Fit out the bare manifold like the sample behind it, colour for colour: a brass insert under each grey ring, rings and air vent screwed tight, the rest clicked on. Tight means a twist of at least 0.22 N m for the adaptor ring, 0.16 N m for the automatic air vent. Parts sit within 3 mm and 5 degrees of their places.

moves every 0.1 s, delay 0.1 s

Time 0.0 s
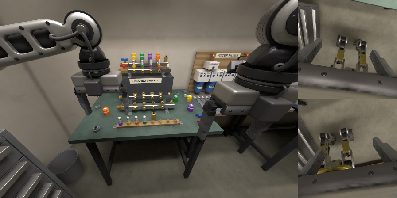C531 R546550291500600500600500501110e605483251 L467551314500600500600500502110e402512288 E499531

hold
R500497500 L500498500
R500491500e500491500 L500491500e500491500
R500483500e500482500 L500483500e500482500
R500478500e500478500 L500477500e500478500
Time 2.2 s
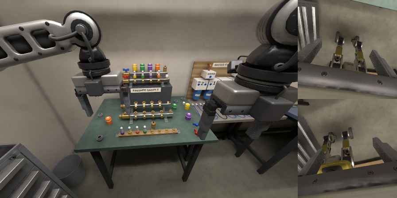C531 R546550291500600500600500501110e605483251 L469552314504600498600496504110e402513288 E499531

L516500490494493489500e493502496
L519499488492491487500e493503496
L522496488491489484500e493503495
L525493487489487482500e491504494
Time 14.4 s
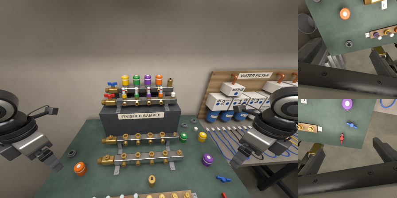C531 R580585298500600500590500544110e629534240 L417585295500600500591500459110e371534239 E499531

B519500514
L501499499
hold
hold
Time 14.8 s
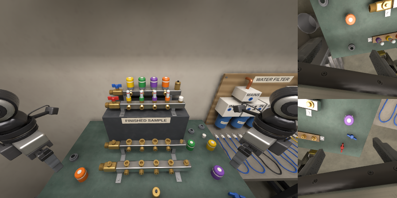C531 R580585298500600500590500544110e629534245 L418585295500600500591500459110e370534241 E499531

R500500500 L500500500
hold
hold
hold
E500505
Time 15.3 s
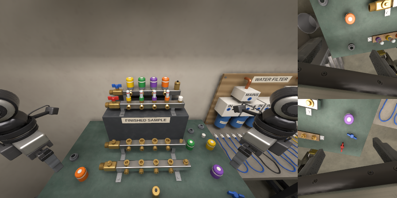C531 R580585298500600500590500544110e629534245 L418585295500600500591500459110e370534241 E499531

E501525
E503552
E504571
E503568
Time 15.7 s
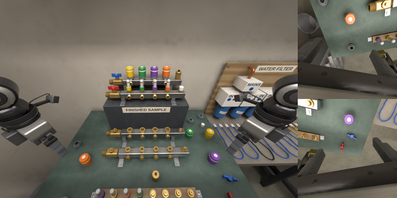C539 R581583298500600500590500543110e629531245 L418583297500600500591500459110e370532243 E499538

E502546
hold
hold
hold
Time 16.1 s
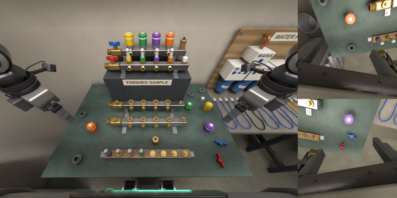C550 R581579300500600500591500542110e629528246 L419579300500600500591500458110e371528246 E500550

hold
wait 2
R489505503500500500497
R476511504500500500488
R462517502
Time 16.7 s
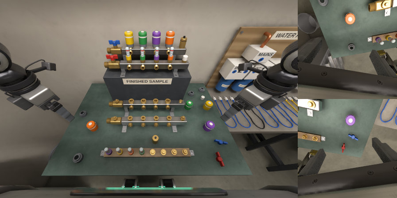C550 R578580301500600500591500542098e629527248 L419579300500600500591500458110e371528246 E500550

R452521497500500500490
R446523490
R444524484500500500488e476505551
R445524479e470505552
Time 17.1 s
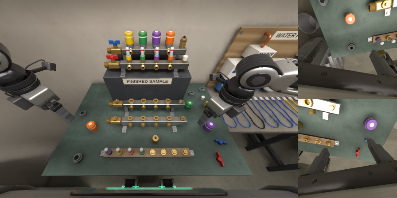C550 R557590298501600500591499542076e623528266 L419579300500600500591500458110e371528246 E500550

R446524476500500501488e463512550
R447524475e458519548
R448525474500500501487e449523545
R449527474e443526540
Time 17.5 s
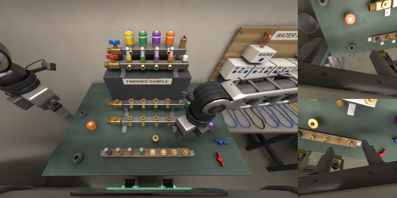C550 R533601287501600500591500542052e607533289 L419579300500600500591500458110e371528246 E500550

R450528475500500501488
R453530479
R457532485500500500495
R469528495
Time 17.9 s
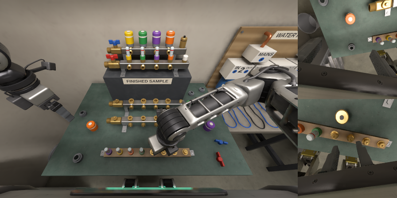C550 R512613277500600500591500542034e581546303 L419579300500600500591500458110e371528246 E500550

R482522503
R492512505
R498504502500500501500
hold
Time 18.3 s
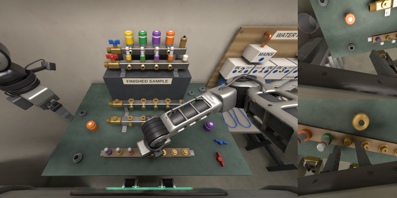C550 R504621278501600500591500542034e570554303 L419579300500600500591500458110e371528246 E500550

hold
R500506500
R500513501
R501514500
